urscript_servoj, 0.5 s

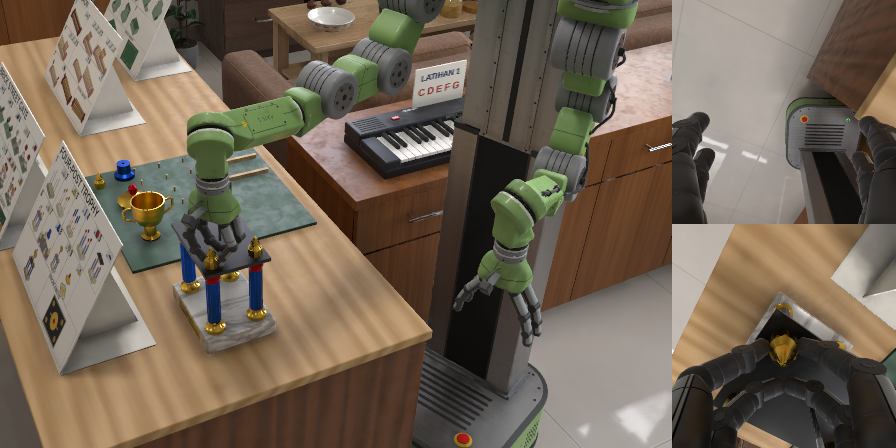R joints 2 33 47 20 137 124 -149, 653 -216 974, 0 0 -100, 24 -97 0, 21, tips 18 -19 146, 18 18 146, -18 6 141, -18 -6 141. L joints 10 -34 60 88 118 151 -163, 384 252 908, 0 0 -100, 0 -100 0, 126, tips 18 74 147, 18 -74 147, -18 -74 147, -18 74 147. Torso joints 759. Base. Camera 1532 731 1956, -65 -49 -58, -63 78 4
servoj([0.0313, 0.5765, 0.8178, 0.3501, 2.3828, 2.1667, -2.5983]) # right
rq_move(213) # right
set_thumb([0.018, -0.019, 0.146]) # right
set_index([0.018, 0.018, 0.146]) # right
set_middle([-0.018, 0.006, 0.141]) # right
set_ring([-0.018, -0.006, 0.141]) # right
servoj([0.1792, -0.5893, 1.0405, 1.5344, 2.0551, 2.6273, -2.8367]) # left
rq_move(0) # left
set_thumb([0.018, 0.074, 0.147]) # left
set_index([0.018, -0.074, 0.147]) # left
set_middle([-0.018, -0.074, 0.147]) # left
set_ring([-0.018, 0.074, 0.147]) # left
set_torso([0.759])
set_base([0.000, 0.000, 0.0000])

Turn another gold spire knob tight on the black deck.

servoj([-0.0006, 0.6482, 0.6102, 0.5379, 2.3266, 2.2584, -1.4501]) # right
rq_move(243) # right
set_thumb([0.019, -0.005, 0.141]) # right
set_index([0.018, -0.002, 0.138]) # right
set_middle([-0.018, -0.001, 0.139]) # right
set_ring([-0.018, 0.002, 0.139]) # right
set_base([0.000, 0.000, 0.0001])
